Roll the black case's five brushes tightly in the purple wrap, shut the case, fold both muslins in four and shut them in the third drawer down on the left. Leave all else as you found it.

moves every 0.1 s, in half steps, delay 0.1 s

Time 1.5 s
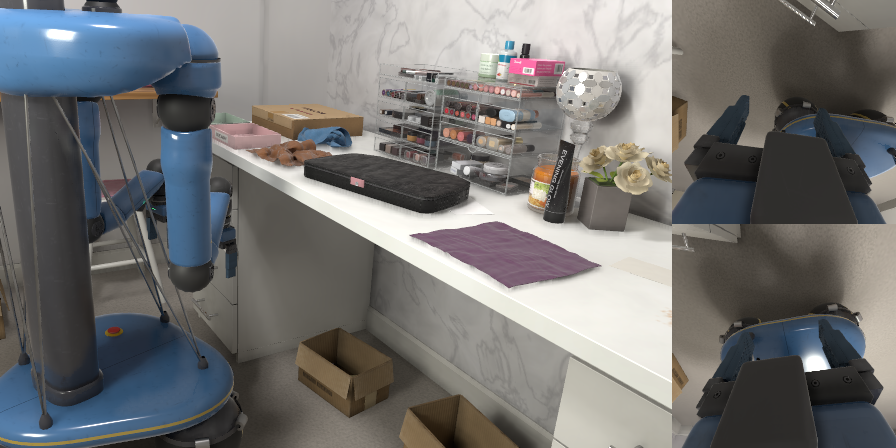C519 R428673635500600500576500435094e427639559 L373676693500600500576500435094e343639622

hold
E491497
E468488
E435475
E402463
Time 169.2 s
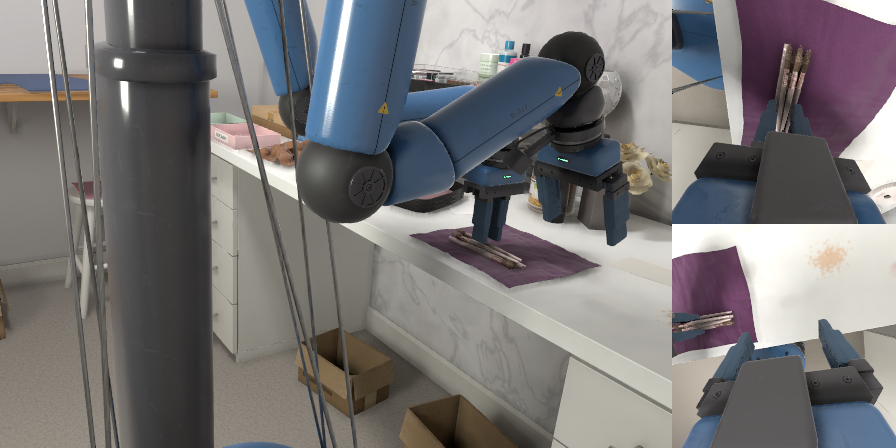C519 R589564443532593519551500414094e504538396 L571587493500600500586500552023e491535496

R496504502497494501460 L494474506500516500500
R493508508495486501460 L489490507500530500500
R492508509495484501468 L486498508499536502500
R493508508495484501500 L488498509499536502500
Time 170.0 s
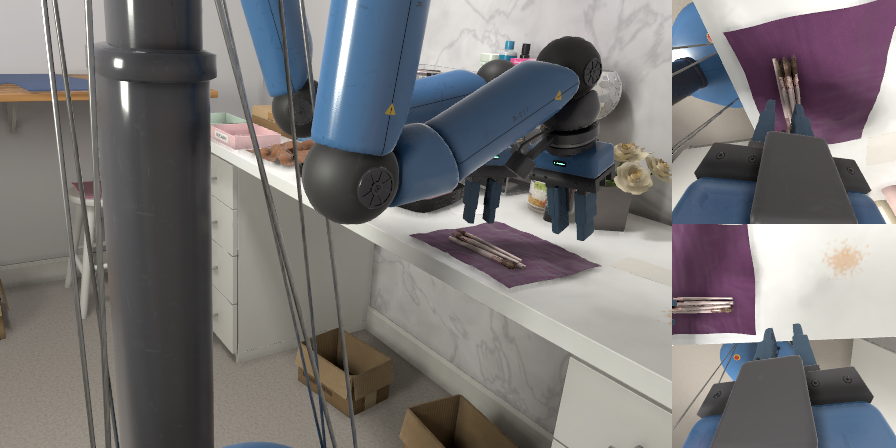C519 R586567446527595518565495424026e506538396 L567580496500600500599500514026e488536496

R493506508495484501500 L486498508500536500500
R493508508493484503500 L486498508500538500500
R491510507493484503500 L488498509500538500500
R491508507495484501500 L488498509500536500500
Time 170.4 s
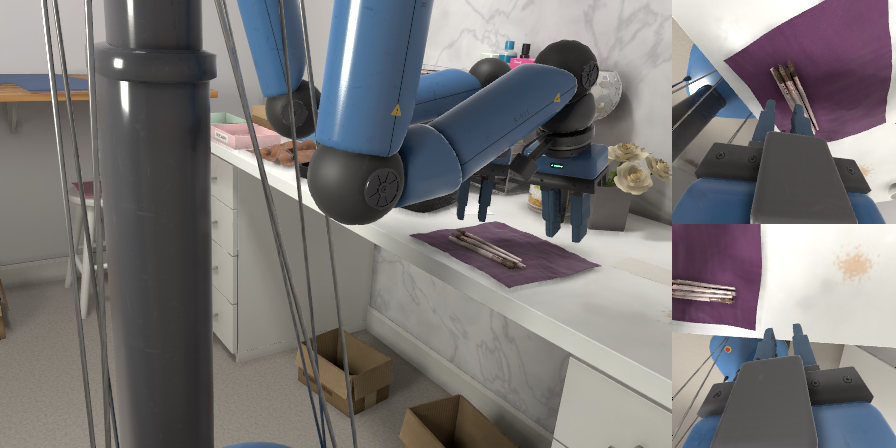C519 R585569447524596516574493433026e508538397 L564580498500600500599500485026e485537497

R493508508495484501500 L487498511500536500500
R493508508495484501500 L487498511500536500500
R493508508492484502500 L488498509500536500500
R493506508492484502500 L488498509500536500500
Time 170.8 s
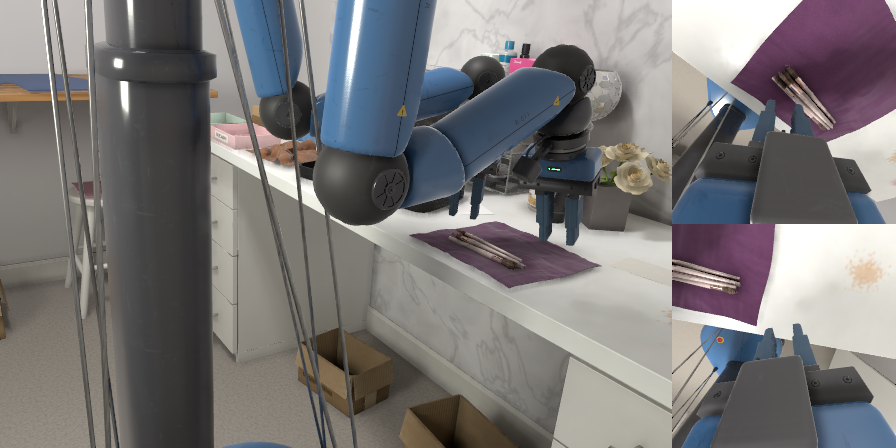C519 R583571449521597515582491444026e509539397 L561580500500600500591500458026e483537497

R493506508495484501500 L488496509500536500500
R491508507495484501500 L486496508500536500500
R491508507495484501500 L486498508500536500500
R491508507493484503500 L488498509500536500500
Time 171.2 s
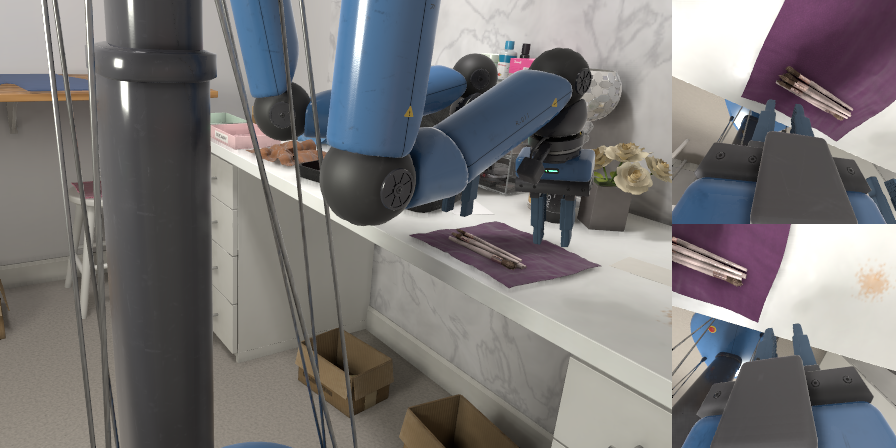C519 R582572451518598512589490455026e510539398 L558579502500600500575500434026e480538498

R493508508493484503500 L488498509500536500500
R493508508495484501500 L488498509500536500500
R492508509495482501500 L491502504500536500500
R492508514495480501500 L494504499503536499500
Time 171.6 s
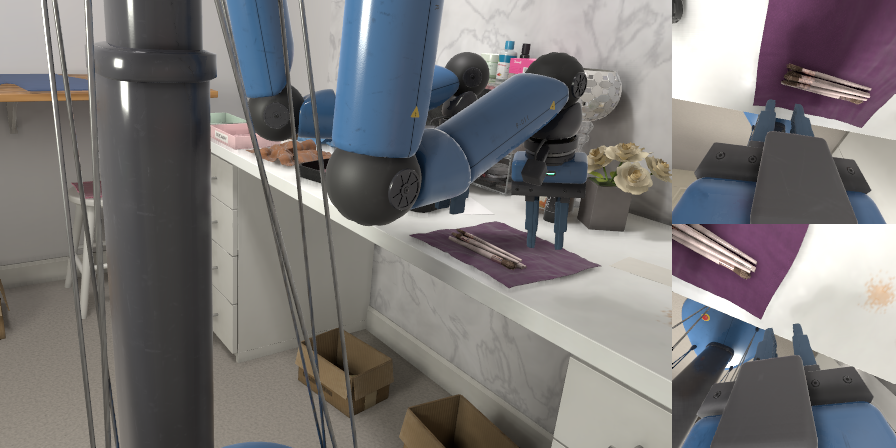C519 R580574452515598509594489467026e512539398 L555579504500600500554500416026e478538498

R492508514497480501500 L495504497503538499500
R490508513497480501500 L497504498500538500500
R490506513496480502500 L497504498500536500500
R491506515496480502500 L494506499500536500500
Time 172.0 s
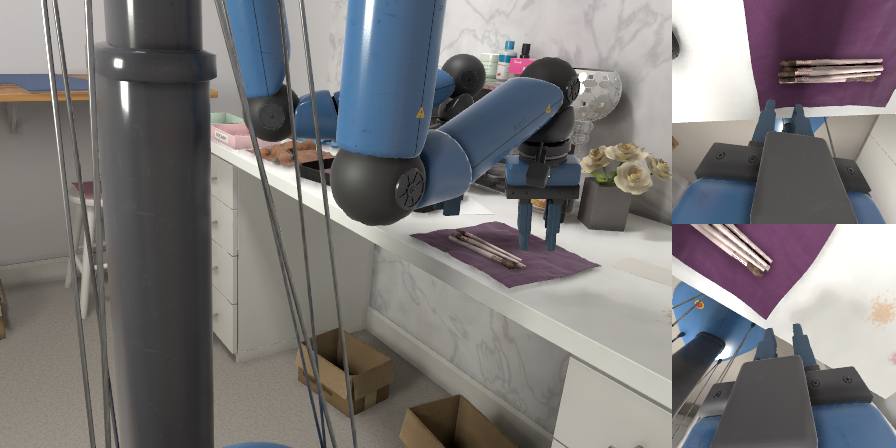C519 R578576455513599508598489482026e513539399 L554580504500600501528500404026e476539498

R491508515497480501500 L495506497500536500500
R492508514497480501500 L495504497503536499500
R492506514496480502500 L495504497503536499500
R490508513496480502500 L495504497500536500500
